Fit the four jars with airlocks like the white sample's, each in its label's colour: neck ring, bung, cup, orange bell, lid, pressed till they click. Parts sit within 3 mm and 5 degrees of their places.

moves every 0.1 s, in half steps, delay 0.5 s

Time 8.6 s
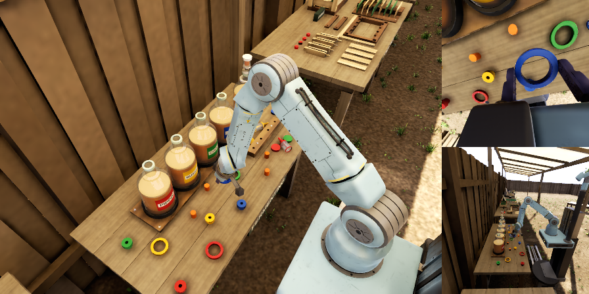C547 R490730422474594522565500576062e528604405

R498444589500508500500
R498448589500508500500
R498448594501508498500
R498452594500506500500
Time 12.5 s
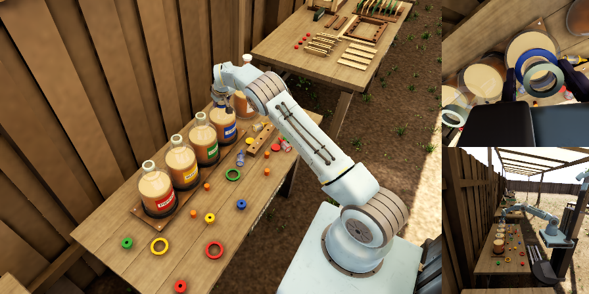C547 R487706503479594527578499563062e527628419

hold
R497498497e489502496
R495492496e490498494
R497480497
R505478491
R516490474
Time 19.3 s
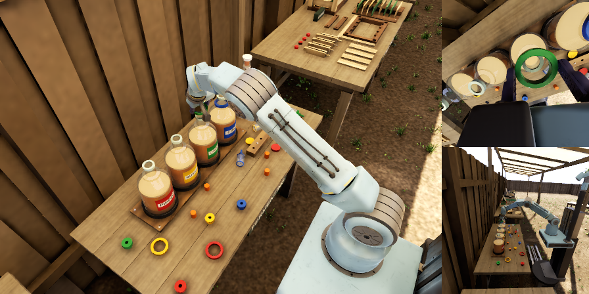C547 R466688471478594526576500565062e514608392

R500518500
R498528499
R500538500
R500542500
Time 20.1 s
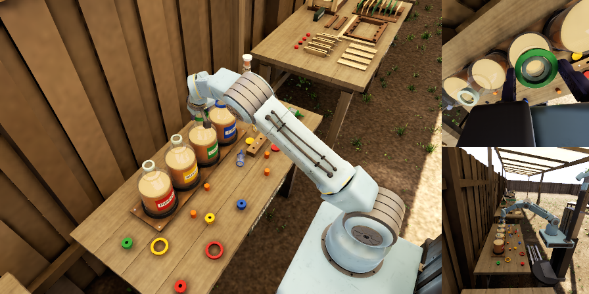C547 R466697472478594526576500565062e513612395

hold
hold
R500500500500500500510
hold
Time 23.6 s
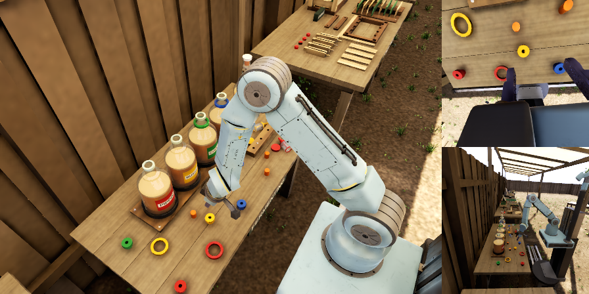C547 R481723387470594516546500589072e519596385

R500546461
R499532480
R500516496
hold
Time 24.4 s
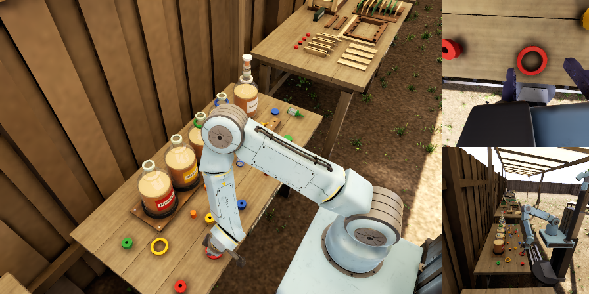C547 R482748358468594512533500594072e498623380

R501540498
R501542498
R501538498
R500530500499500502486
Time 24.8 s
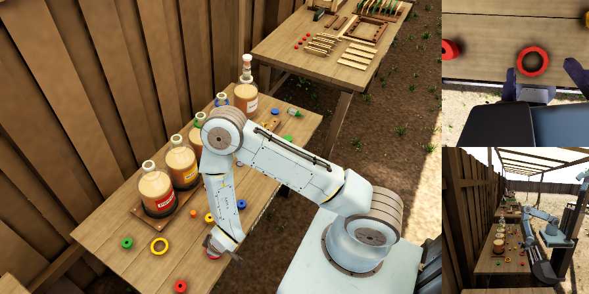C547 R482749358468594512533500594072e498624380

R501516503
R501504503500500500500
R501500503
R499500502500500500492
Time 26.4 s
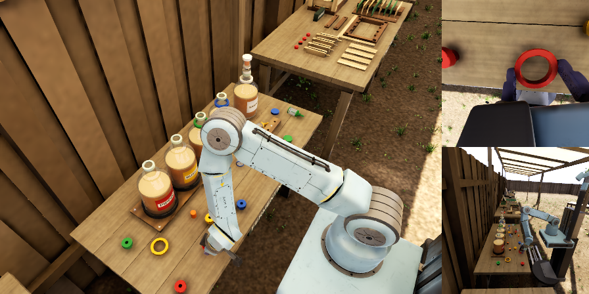C547 R479749361467594511533500594061e498626382

R451426543500504500500e515448422
R455434538
R453436540500502500500
R449432544500504500500e495490423
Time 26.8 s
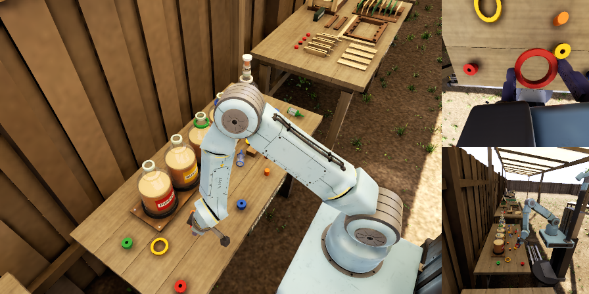C547 R469729370468594512536500593061e507606377

R441426552e496498449
R440428561500504500500e491508469
R434434560500504500500
R431440561500504500500
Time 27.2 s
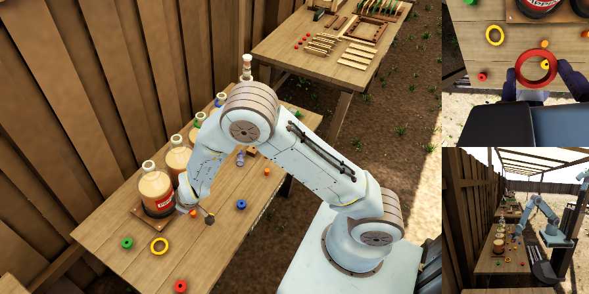C547 R459713379468594513538500593061e510594360

R431448563
R433462562500502500500
R443478553
R463496535
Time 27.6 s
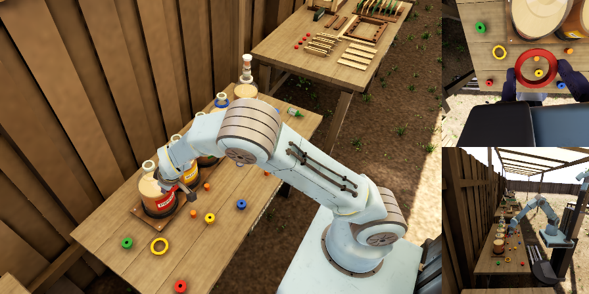C547 R446698390469594513540500592061e509593348

R480504518501502503500
hold
hold
hold
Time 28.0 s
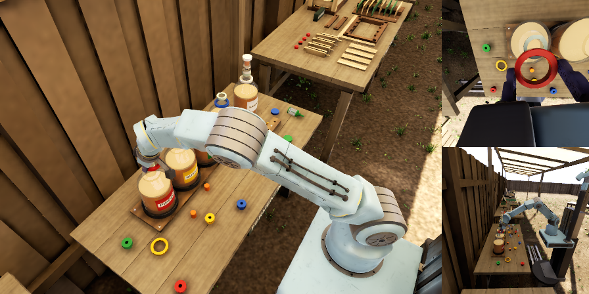C547 R431688403470594514541500591061e504600350

R500516500
R497530501
R499532502
R500522500
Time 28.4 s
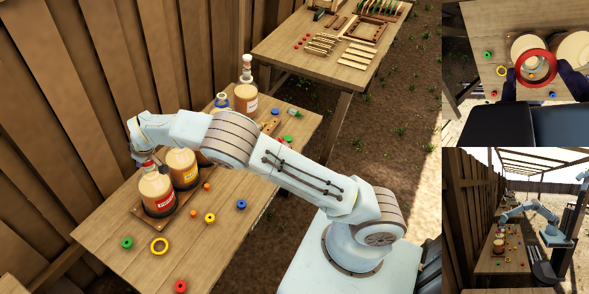C547 R427688407469594515542500591061e501605354

R501516498
R500518500
R500528500
R500538500
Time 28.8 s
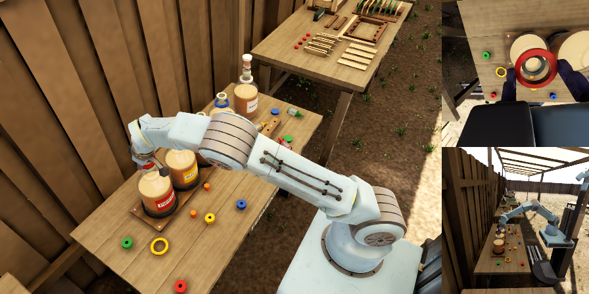C547 R427692407469594515542500591061e500606354

R500544500
R500542500
R502530501
R500516500
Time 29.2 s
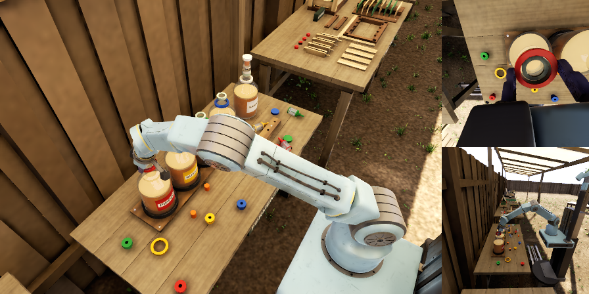C547 R427696407469594515542500591061e499608355

R500506500
hold
hold
R500500500500500500511
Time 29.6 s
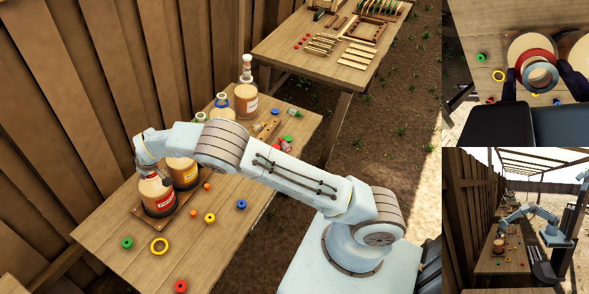C547 R427705407469594515542500591061e497612357

hold
hold
hold
hold
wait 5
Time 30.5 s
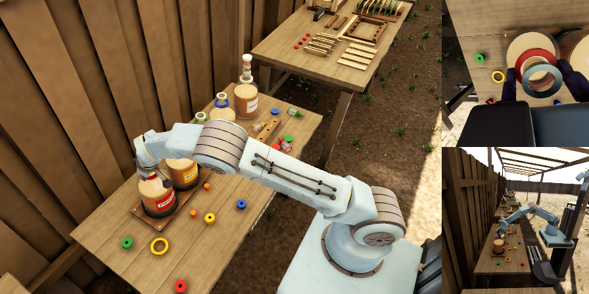C547 R427706407469594515542500591061e496613357

hold
R498498495
R498490495
R500480496e502492488
R508476490
R520482476
R532488455500498500500
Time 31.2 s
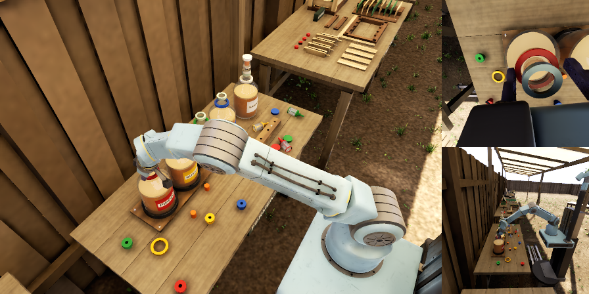C547 R427706407469594515542500591072e496613357

R547494434500496500500
R554502420500494500500
R553514413
R545528412501494498500
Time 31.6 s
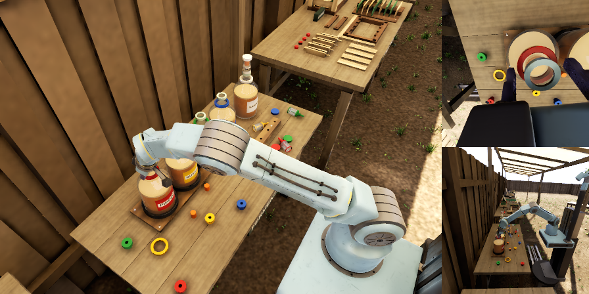C547 R427703405469594515542500591072e497611355

R536542411501494498500
R525558419498494499500
R510570431498494499500
R494580442500494500500
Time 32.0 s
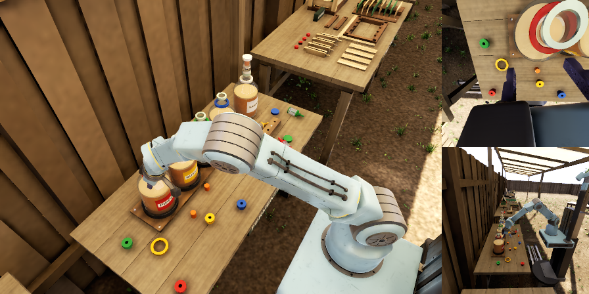C547 R437702393468594514540500592072e503601348

R483588450500494500500
R471592465500494500500
R462592477500496500500
R459588484500496500500
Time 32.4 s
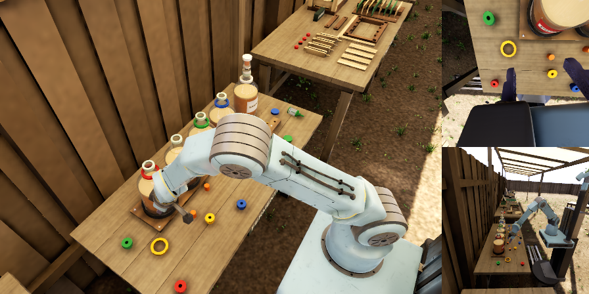C547 R445710374468594512536500593072e505598343

R460574493
R470558499500498500500
R483538500
R493520502
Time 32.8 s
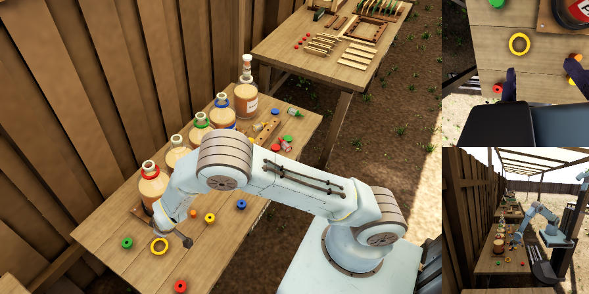C547 R442729363467594511532500595072e497610344

R497508501
hold
hold
hold
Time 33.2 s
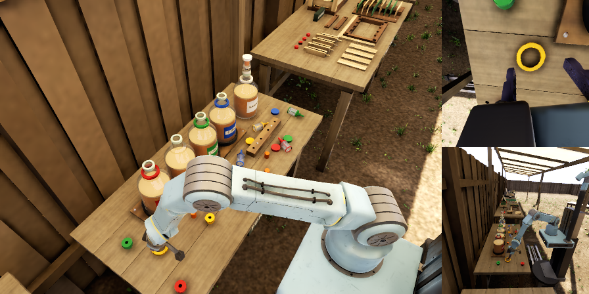C547 R434746361468594510530500595072e489627343

R501514498
R501528498
R501540498
R501542498
R501538498
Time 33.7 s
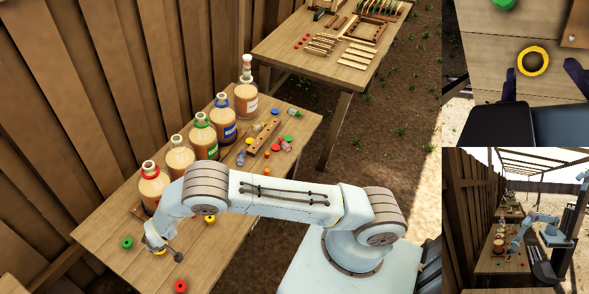C547 R433748361467594510530500595072e488630343

R499528502500500500486
R501518503
R501506503
hold
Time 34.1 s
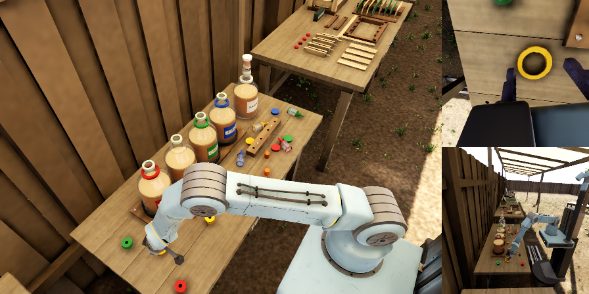C547 R433753361467594510530500595072e487634344

hold
hold
R500496500
R500480500500500500490
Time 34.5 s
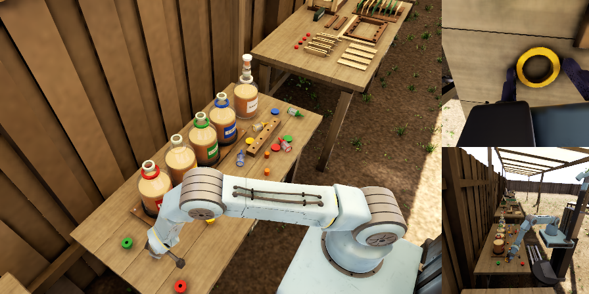C547 R433760361468594510530500595066e486639346

R501458503
R506428511500502500500
R513408522
R518398537500504500500
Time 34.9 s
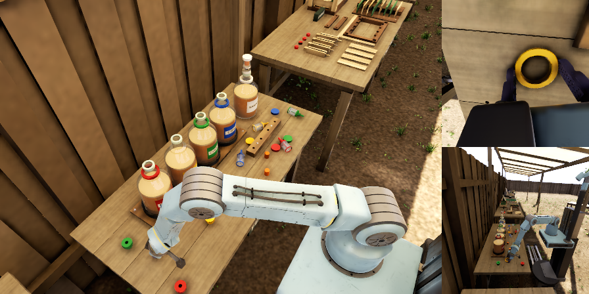C547 R433760361468594510530500595063e486639347

R523400547500506500500e535416505
R525406557500506500500e536424507
R526410561500506500500e536432512
R523416567500506500500e535442516
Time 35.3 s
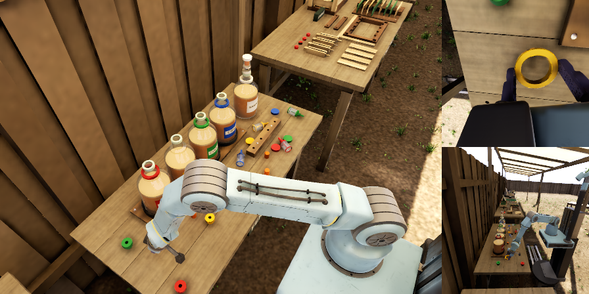C547 R434749363467594511531500595062e488632346

R523418573500506500500e536446518
R524424578498506499500e532456523
R521428585500506500500
R518434586500506500500
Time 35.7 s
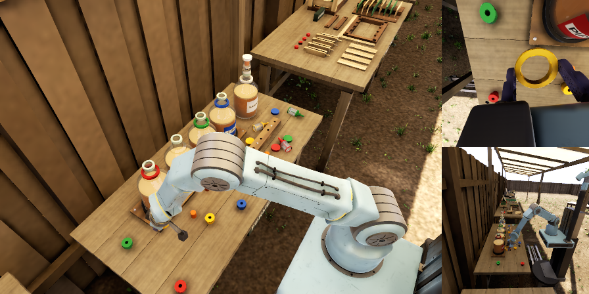C547 R439727373467594512534500594062e495613347

R516436592500506500500
R515442596500506500500
R511446599500506500500
R511450601500504500500
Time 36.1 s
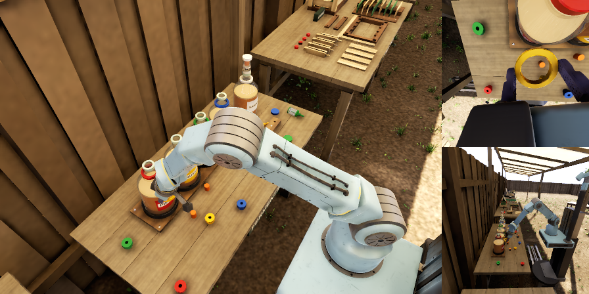C547 R444710390468594513539501592062e503601351

R507456604500504500500
R503468598500504500500
R498478587500504500500e494524543
R499490559
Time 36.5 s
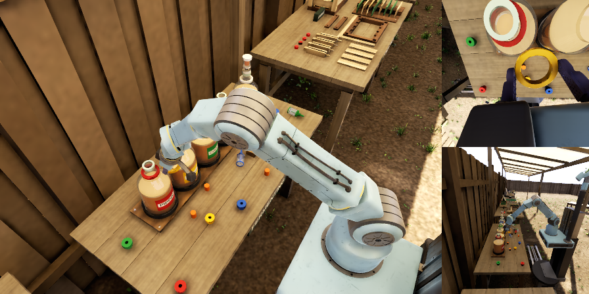C547 R447696410469594514543500590062e508596359

R498502533
R499506515
hold
hold
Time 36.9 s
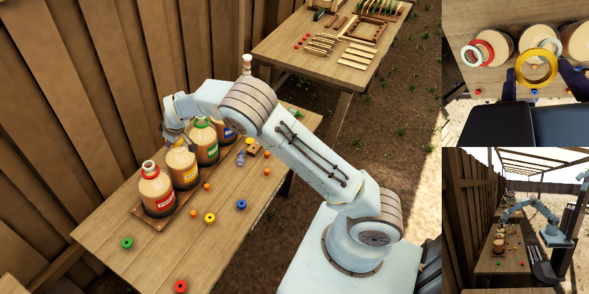C547 R448688431470594515545500589062e510597370

hold
hold
R501516498
R501530498
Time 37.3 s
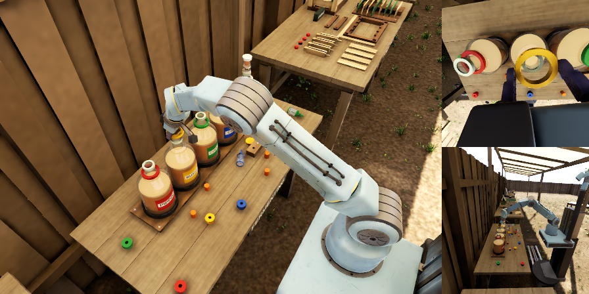C547 R448688438470594515546500589062e509601375

R500530500
R499520502
R500516500
R500520500
R500528500
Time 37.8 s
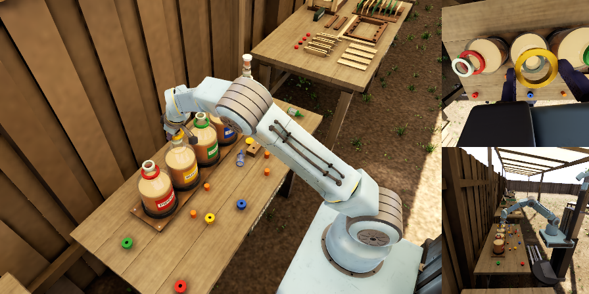C547 R448690438470594515546500589062e509601375

R500538500
R500542500
R502542501
R500530500
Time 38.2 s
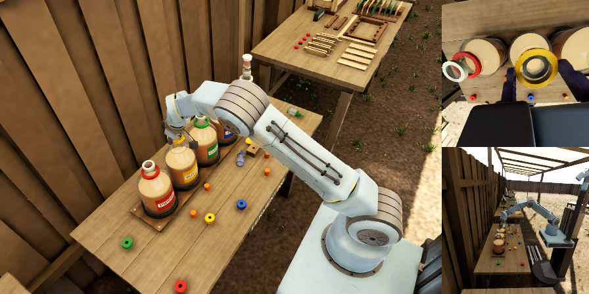C547 R448695438469594515546500589062e508604376

R500516500
R500506500
hold
hold
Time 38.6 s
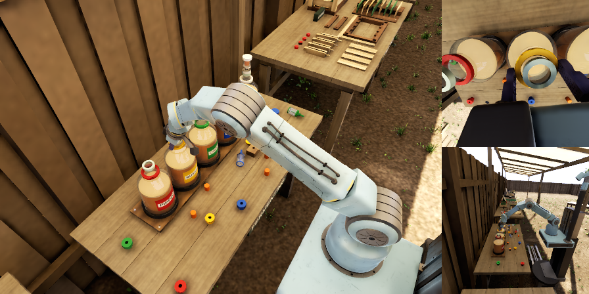C547 R448703438469594515546500589062e506607378

R500500500500500500510
hold
hold
hold
hold
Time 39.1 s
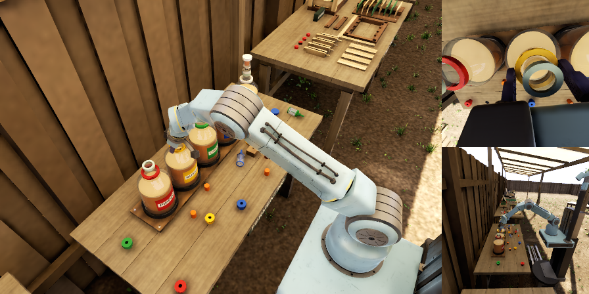C547 R448706438469594516546500589062e505610380

hold
R499500497
R498498495
R498490495
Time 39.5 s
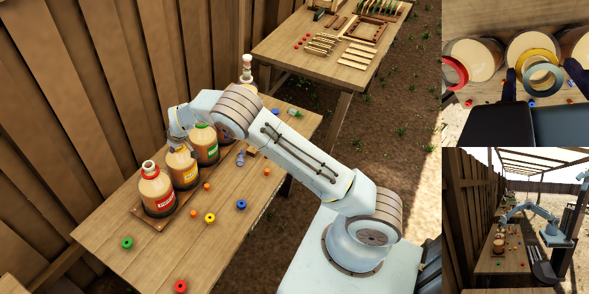C547 R448706438469594516546500589072e505610380

R501480498
R509476488
R524480471
R539488449
R555502429e526448465
R562518417500502500478e528452472
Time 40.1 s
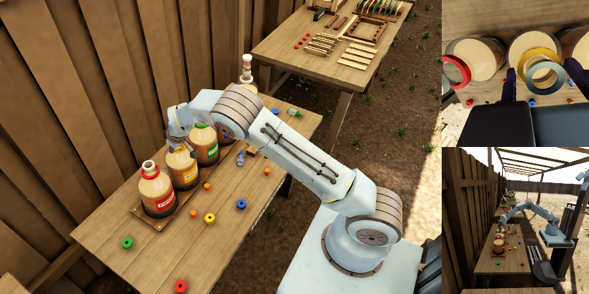C547 R447705437469594516546500589072e505609379

R560534416
R553546424
R544552436
R539556442
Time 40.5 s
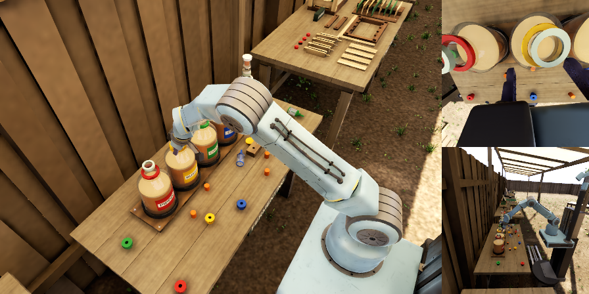C547 R454702429469594516546500589072e509602375

R535562447501500498500
R531568448e509540570
R526576448e498556568
R524586449e487574568
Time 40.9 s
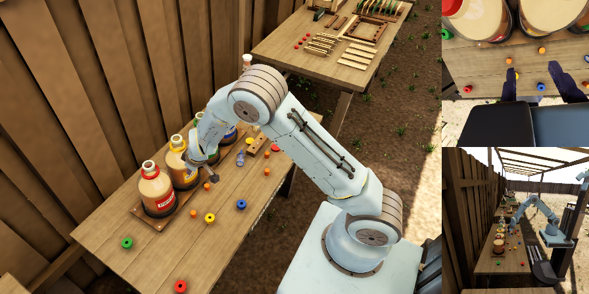C547 R466710412469594516547500588050e515593374

R519590456499502502500
R514590463
R510572474
R506552485
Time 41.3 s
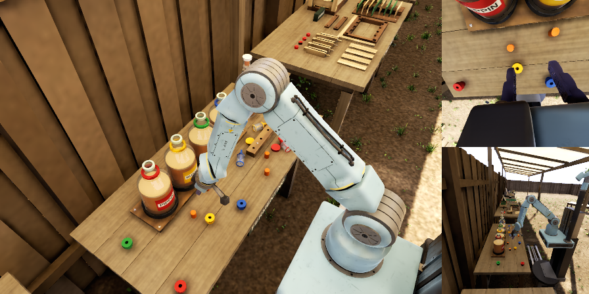C547 R474724400470594517547499588050e519598388

R502530494
hold
R500502500
hold
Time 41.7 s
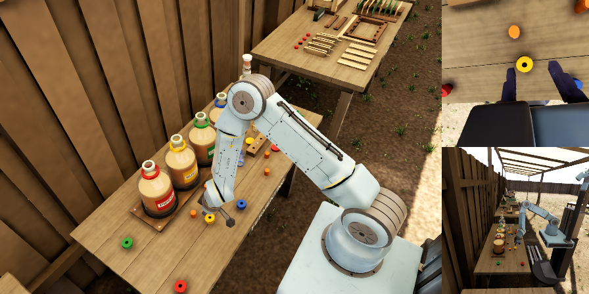C547 R478742391470594517548500588050e515615401

hold
R500514500
R499530502
R499536502e494538515
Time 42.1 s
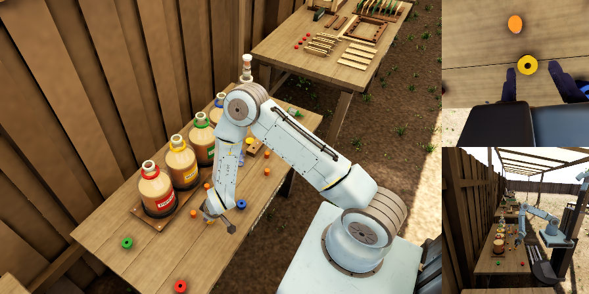C547 R478748390470594517548500588050e513623403

R500530500500500500472e497532514
R502516501e499518508
R501506503e502506505
R501500503
hold
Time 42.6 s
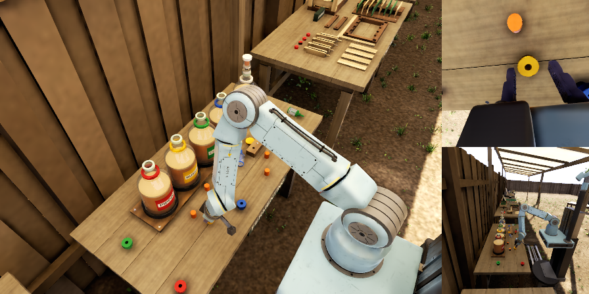C547 R478751390470594517548500588050e512626404

hold
R500498500
R499488502
R499472504
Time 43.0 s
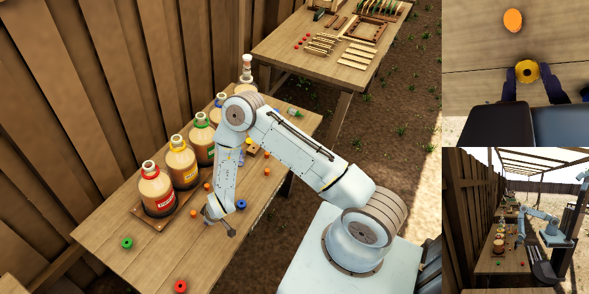C547 R478755391470594517548500588036e511631406

R494454510
R488438521500502500500
R481422533498504499500
R477408543499506497500
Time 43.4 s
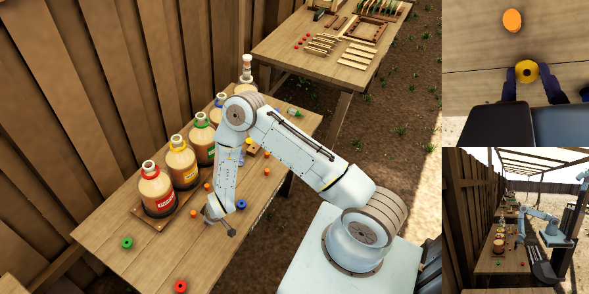C547 R478755391470594517548500588035e512631406

R474404546501506498500
R473408548
R473416548500506500500
R472424545500506500500
